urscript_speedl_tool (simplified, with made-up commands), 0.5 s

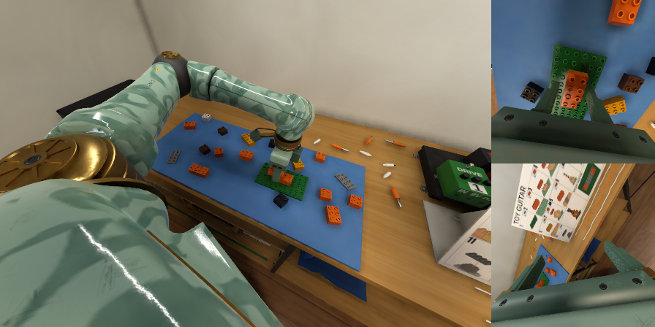R 457 167 -170, 34 74 57, 27 51 -82, 110. L 108 413 325, 1 100 1, 45 -1 89, 51. Base. Head 47 49. Camera 464, 0 76 66, 100 0 0

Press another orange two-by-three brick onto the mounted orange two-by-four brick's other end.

right: speedl(in_tool([0.000, 0.000, 0.000, 0.00, 0.00, 0.00]), a=5)
right: rq_move(0)
left: speedl(in_tool([0.062, 0.015, -0.065, 0.00, 0.00, -0.07]), a=5)
left: rq_move(138)
set_base([0.000, 0.000, 0.000])
set_head([0.00, 0.00])
